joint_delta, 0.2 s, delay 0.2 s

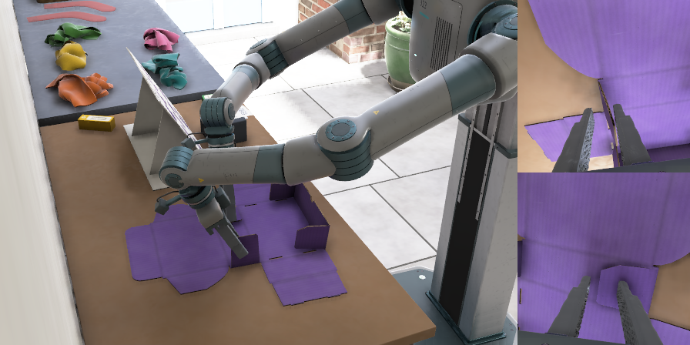R joints 58 22 -72 83 70 -74 56, 636 -19 28, 1 34 -94, -2 -94 -34, 38. L joints 70 11 -80 43 86 -103 30, 657 153 57, -46 1 -89, -3 -100 1, 28. Torso joints 761. Base. Camera 937 1271 959, -24 -82 -52, -96 29 -1

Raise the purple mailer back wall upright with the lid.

R494499499492499508492501 L500496499490498502494500 B500500500
